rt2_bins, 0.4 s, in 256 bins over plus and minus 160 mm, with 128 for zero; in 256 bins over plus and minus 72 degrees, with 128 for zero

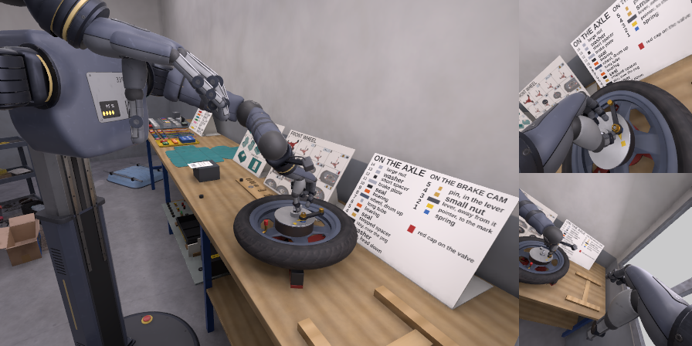R 470 -241 459, 21 15 -97, 79 55 26, 96, tips 15 -11 124, 21 103 125, 4 105 126, -13 105 122, -28 103 103. L 588 166 166, 2 3 -100, -54 -84 -4, 12, tips 15 -27 125, 15 -65 125, 6 -44 74, -10 -40 66, -21 -39 59. Base. Camera 694 -568 523, -29 89 -34, 95 32 2

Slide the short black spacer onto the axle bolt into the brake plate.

0 128 128 128 128 128 128 0 128 128 128 128 128 128 128 128 128 128 128 128 128 128 128 76 185 133 123 121 102 208 128 129 128 128 126 128 128 128 128 128 128 128 128 128 128 128 128 128
